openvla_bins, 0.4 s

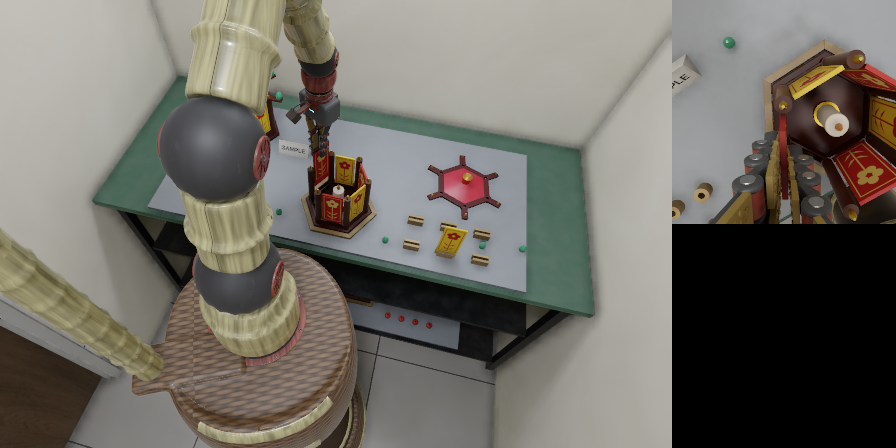R -40 -198 1106, -1 54 84, 72 59 -37, 4. Base. Camera 1039, 2 -54 -84

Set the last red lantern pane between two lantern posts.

127 143 151 128 128 128 0 128 128 128
